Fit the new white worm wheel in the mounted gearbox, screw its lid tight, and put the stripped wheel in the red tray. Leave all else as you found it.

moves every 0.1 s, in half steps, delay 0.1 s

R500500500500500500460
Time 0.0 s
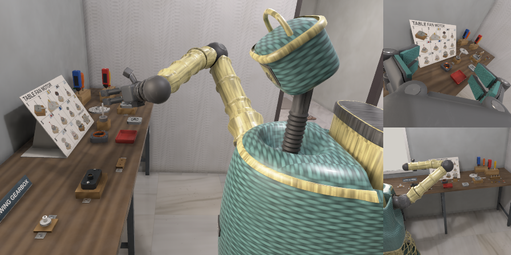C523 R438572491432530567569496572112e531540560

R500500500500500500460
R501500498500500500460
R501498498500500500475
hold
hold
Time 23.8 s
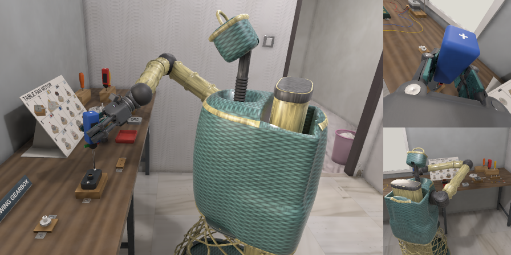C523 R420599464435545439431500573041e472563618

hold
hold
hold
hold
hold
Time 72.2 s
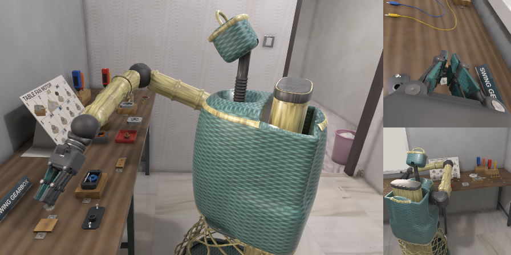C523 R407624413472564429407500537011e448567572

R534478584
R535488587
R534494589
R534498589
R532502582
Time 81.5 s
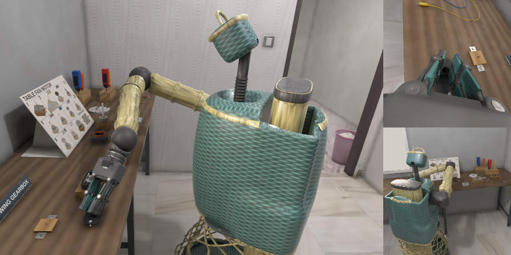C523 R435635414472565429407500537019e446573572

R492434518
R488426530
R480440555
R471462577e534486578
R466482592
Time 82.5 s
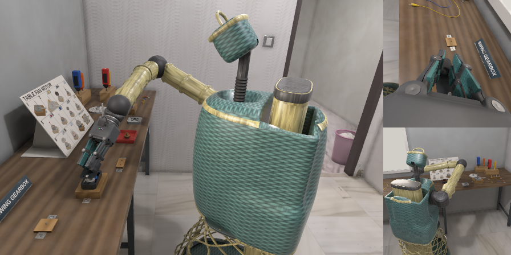C523 R422619448472564429407500537019e463565605

R493504515
hold
R500500500
hold
R500502500
R500508500
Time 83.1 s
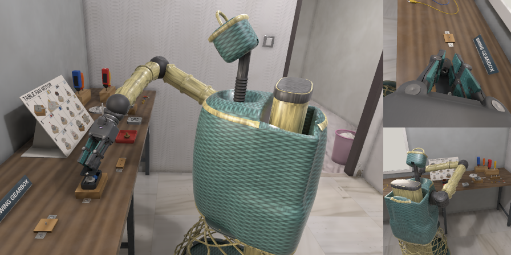C523 R421620450472565429407500537019e463566607

R500516500
R500520500
R500520500
R500514500
R500508500
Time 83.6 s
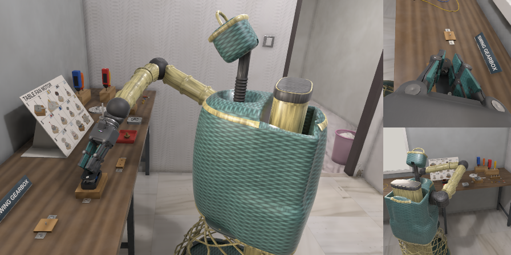C523 R421624450472565429407500537019e462568607

R500506500
hold
R500504500
hold
R500502500
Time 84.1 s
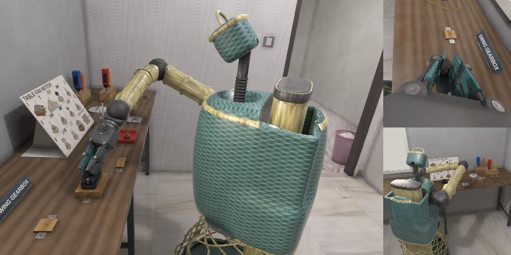C523 R421626450472565429407500537019e462569607

R502502501
R502502501
R500502500
R498504499
R499504497
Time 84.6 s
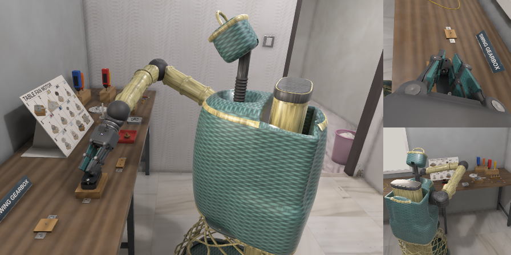C523 R421626450472565429407500537019e462569607

hold
hold
hold
R500502500
R500504500
R502504501
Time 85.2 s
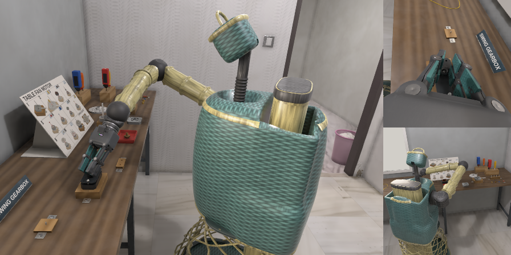C523 R421627450472565429407500537019e462570607

R502504501
R500504500
R501504498
R501506498
R500506500
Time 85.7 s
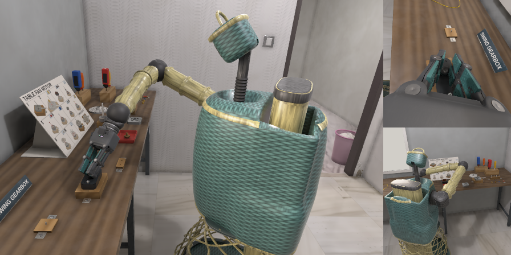C523 R421628450472565429407500537019e462570607

hold
hold
R500502500502500501520
hold
hold
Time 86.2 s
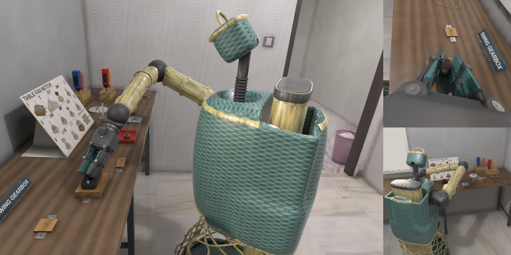C523 R421629450472564429407500537039e462571607

hold
hold
hold
R500490500
R499476504
R493468521e514496521
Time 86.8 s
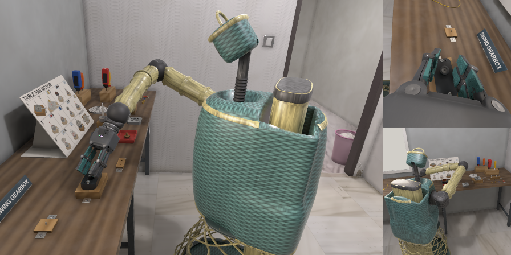C523 R421626450472565429407500537040e462569607

R484472549e528506545
R476474574
R471472589
R468470593500502500500
R465474596500504500500
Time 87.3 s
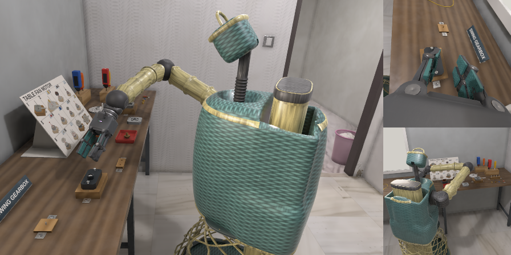C523 R415619470471565429407500538040e473572623

R465476600500508500500
R467480601500510500500
R465480600499512502500
R463480600499512502500
R465480600498512499500
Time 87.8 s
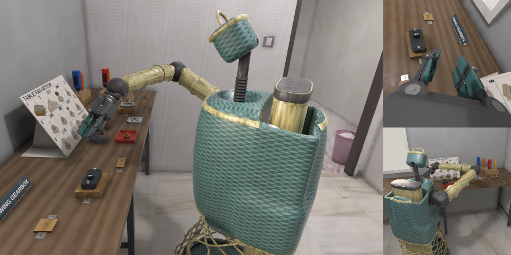C523 R405613498464564432411499546040e489577640

R465480600500514500500
R466480598499514502500
R466480598499514502500
R465482600500512500500
R465482600500512500500
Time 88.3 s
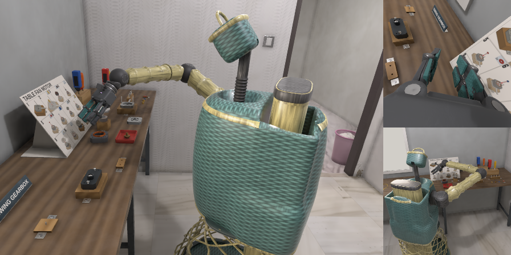C523 R396607526456563436417500556040e503580651

R466482598500514500500e541516528
R465482600500514500500
R465484602499514502500
R465484600499514502500
R465486600499516502500
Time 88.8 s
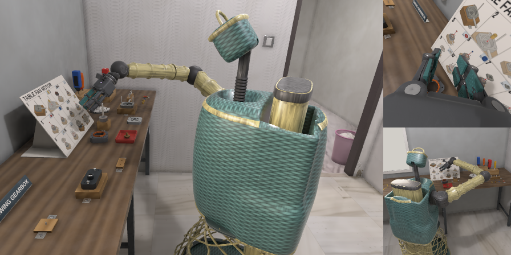C523 R387603554448562441425500566040e514584657

R463488600499516502500
R465490602499516502503
R465492602499516502500
R465494602499518502504
R465494602499518502500
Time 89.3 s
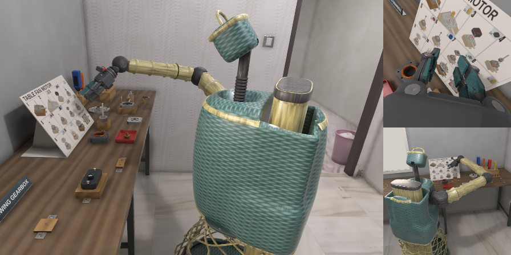C523 R377601582439560449436500577044e520586660

R465496602499518502500
R465498602499520502500
R465498602499520504505
R465498602501520504500
R465500600501520503500
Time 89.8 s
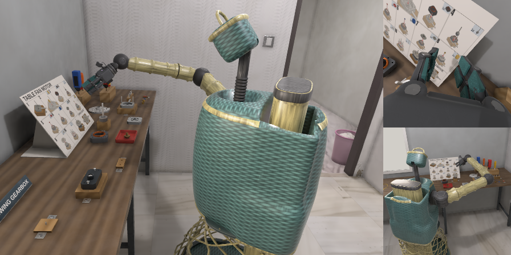C523 R367600611429559460450499587049e523587662

R463500600499520502500e494512500
R463500601499520504504e492514499
R465502602501520504500e492504498
R465500602501520503500
R465498600499520504500
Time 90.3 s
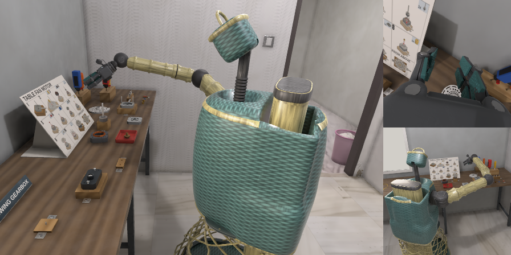C523 R358601639422557473467499594053e521589661

R463498600499520504504
R465500602501520504500
R463500600501520503500
R465500600499520502500
R466498598499520504504
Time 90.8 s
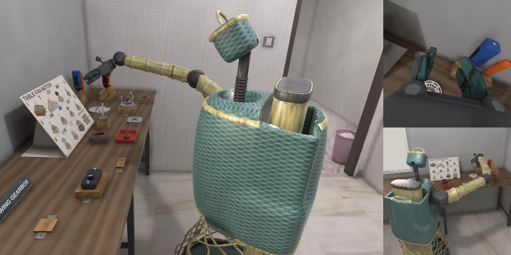C523 R349601668417555486484500599057e514590658

R468498591501518504500
R473498571501516503500
R480498548501512503500
R487496527501508503500
R494496511
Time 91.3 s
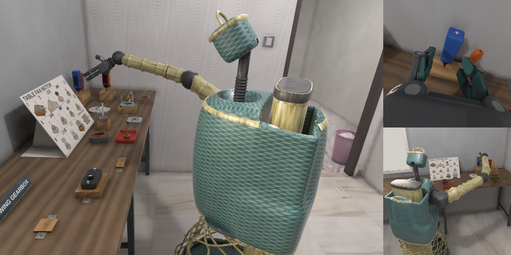C523 R343601686415553496495500600061e505590654

hold
hold
hold
hold
R499498497
R497498495
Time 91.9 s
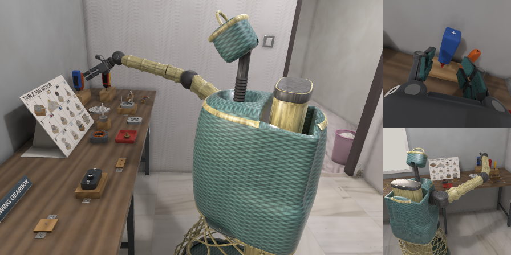C523 R342601686415553497496500600061e505590654

hold
hold
hold
R487510496501502504500
R470522495499504510500
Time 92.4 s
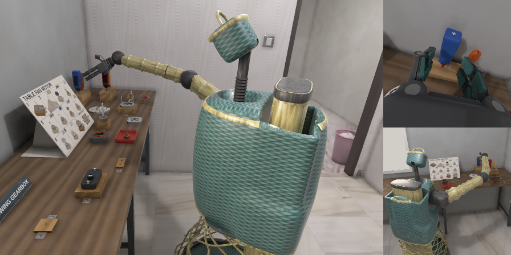C523 R341602685414551497497499600061e505590654

R449534494499504510500
R436536496500504506500
R437532494
R447526495
R462518500
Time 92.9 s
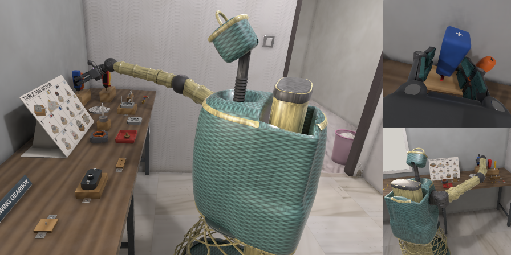C523 R326611684412547499499500600061e490597645

R475514500
R486504498
R493498496
hold
R501500498500500500460
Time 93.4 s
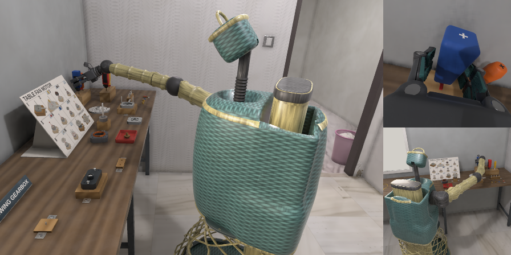C523 R322613684412547499499500600061e485598641

R502500501500500500460
R502498501500500500460
R501498498500500500460
R501498498500500500490
R501498498500500500490
R501498498500500500490
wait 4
R501478498
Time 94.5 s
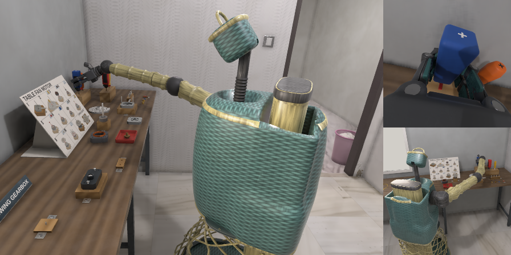C523 R323613684412547499499500600042e485598641

R501456498
R503430499
R503418497
R506412496
R515410492
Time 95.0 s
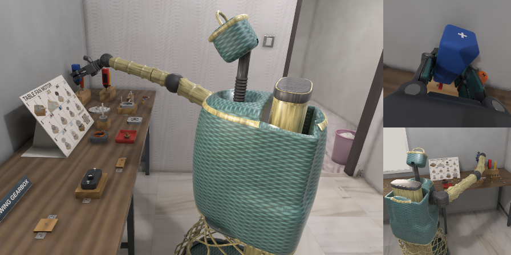C523 R323598684412547499499500600041e483589638

R542414486500496500500
R568424480499492502500
R581432470499490502500
R578442454500488500500
R568456432501488498500
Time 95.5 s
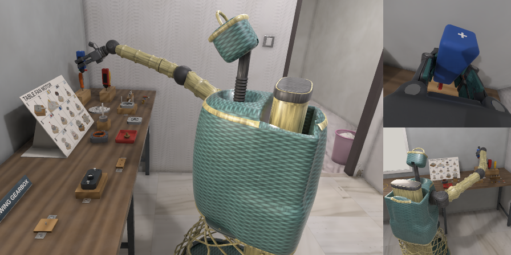C523 R337578679412546495494500600041e502581650

R561468415500488500500
R556482407498486499500
R547492402498486499500
R538500395501486498500
R537500392501486498500
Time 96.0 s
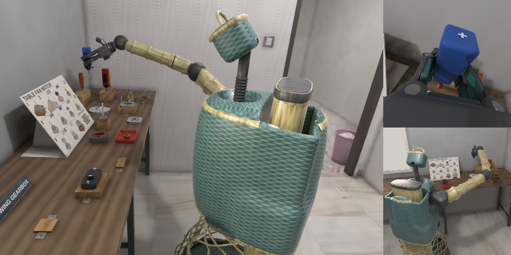C523 R352572656413547486484499599041e519578658

R537498392498486499500
R538500395498488499500
R536502394500488500500
R536500394500486500500
R538498395500486500500
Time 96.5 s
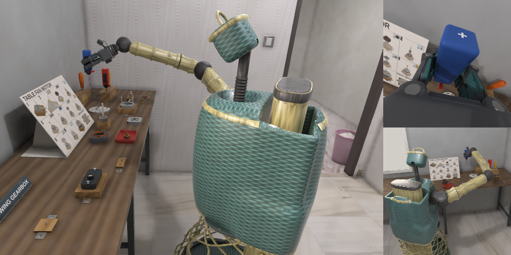C523 R362572627415547477473499596041e526576660

R538500395500486500500
R537500392500488500500e504498501
R536500394499488497500e500498500
R536502394499488497500e501492498
R538502395500488500500
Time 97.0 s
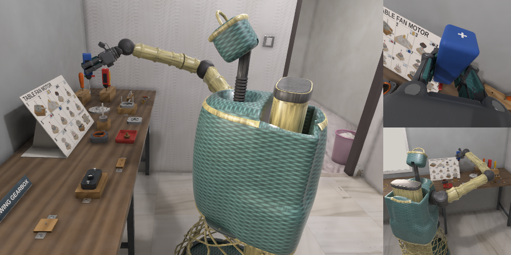C523 R372572599418547467463500593041e528574660

R538504397500488500500
R538506397500488500500
R536508396500488500500
R536508396498490499500
R538510397498490499500
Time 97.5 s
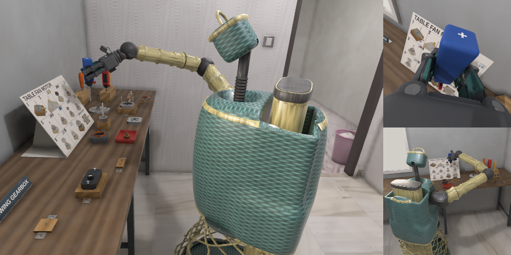C523 R382574571422547459454500589041e526569658

R538512397500490500500
R537514399500490500500
R537516399500492500500e471488484
R537516399500492500500
R537518399500492500500
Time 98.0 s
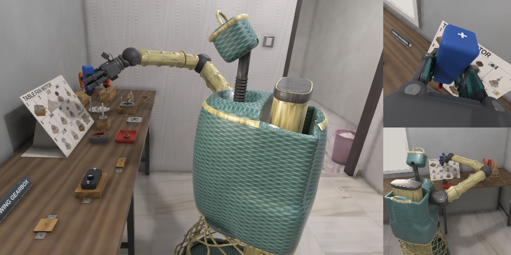C523 R392578543425547453447500585041e519564654

R537518399498492499500
R537518399498492499500
R537518400500492500500
R537518400500492500500e448490466
R537520399500492500500e442494464
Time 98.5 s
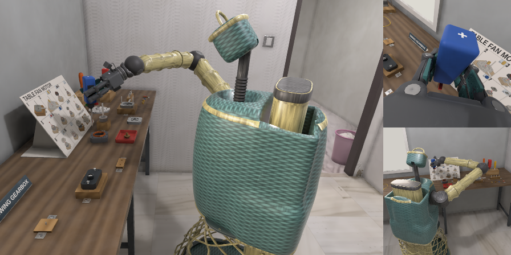C523 R402583516428546448441500581041e507560646

R535520400500492500500e440494459
R537520400500492500500
R537520400498492499500
R537518400498492499500
R536518402500492500500
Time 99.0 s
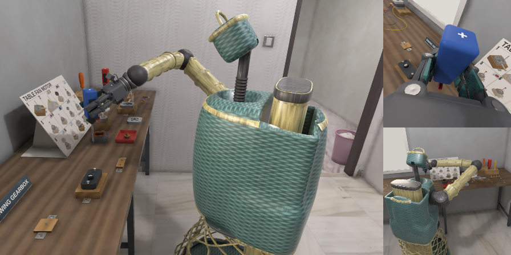C523 R411589488432546443436501577041e490558633

R534516408500492500500
R530516419500494500500
R524512438500496500500
R516508457500496500500
R509502480
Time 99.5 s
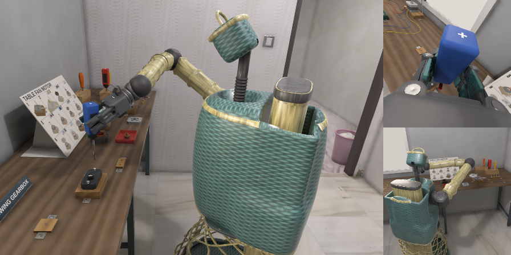C523 R419593467435546439432501573041e477557619

R502498494e492512499
R500498500e495512503
Re499504502
hold
hold
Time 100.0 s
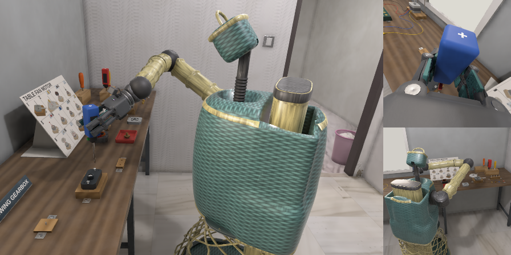C523 R420594465436546439431501573041e476558619

R501498503
R503498503
hold
hold
hold
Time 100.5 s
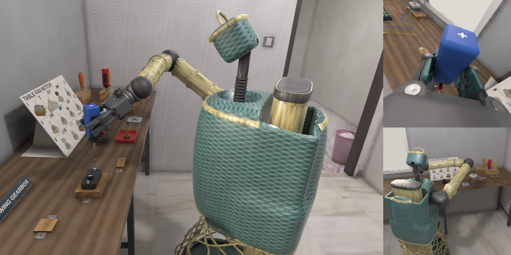C523 R420594466436546439431501573041e476558619

R499508491
R497518484
R497520484
R501516492
R503514499
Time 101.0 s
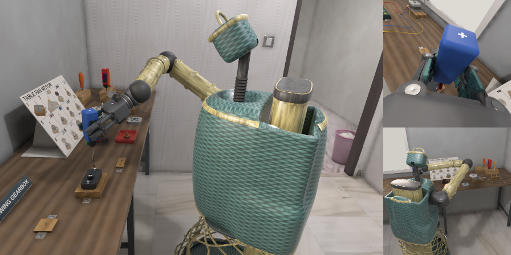C523 R420598463436546439431501573041e473561617

R500514500
R500512500
R500518500
hold
hold
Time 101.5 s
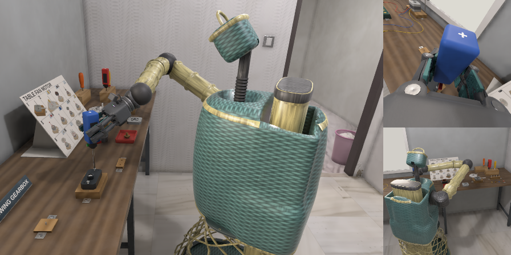C523 R420599463435545438431500573041e472563617

R497518497
hold
hold
hold
hold
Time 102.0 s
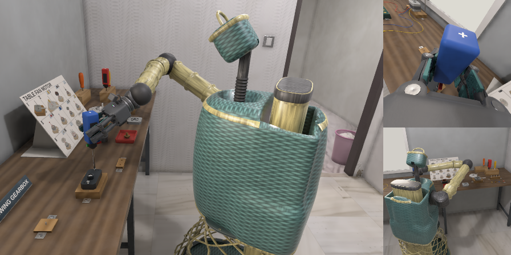C523 R420599463436546439431500573041e472562617

R499518497
hold
hold
R498518499
hold
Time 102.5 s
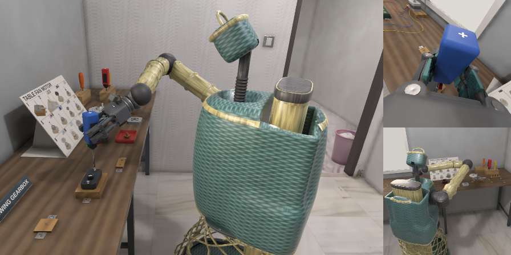C523 R420599463436546439431500573041e472563617

R499518497
R499520497
hold
hold
hold
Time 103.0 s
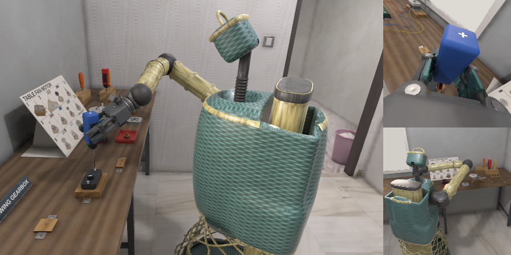C523 R420599463435545439431500573041e472563617

R497520497
hold
hold
R498520499
hold
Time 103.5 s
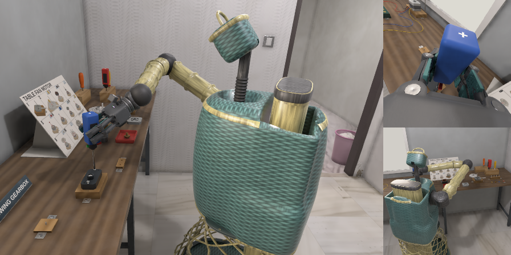C523 R420600463435545439431500573041e472563617

hold
hold
hold
hold
hold
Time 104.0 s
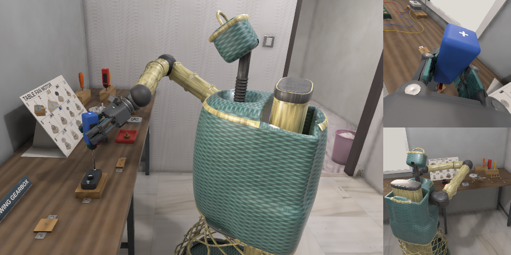C523 R420600463436545438430500572041e472564618

hold
hold
hold
hold
hold
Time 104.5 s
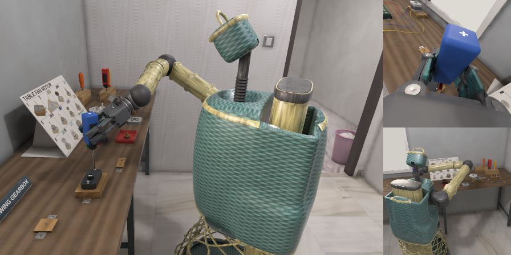C523 R420600463436545438430500572041e472564618

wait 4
R501502498
R501486498
R501468496
R502452492
R506450468
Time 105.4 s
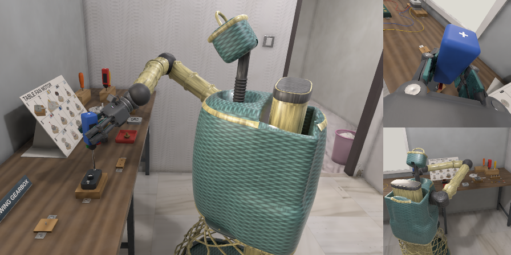C523 R419599462437549439430500572042e473558616

R511480447
R505504434
R503504438
R507498452
R506500468
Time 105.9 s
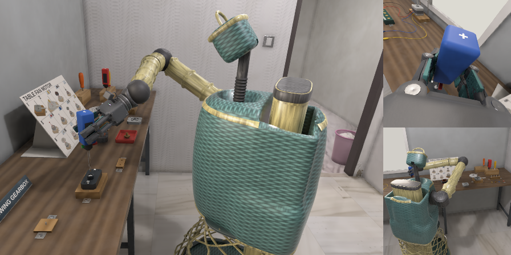C523 R421594448436547439431501573041e465555602

R503500484
hold
R501498498
hold
hold
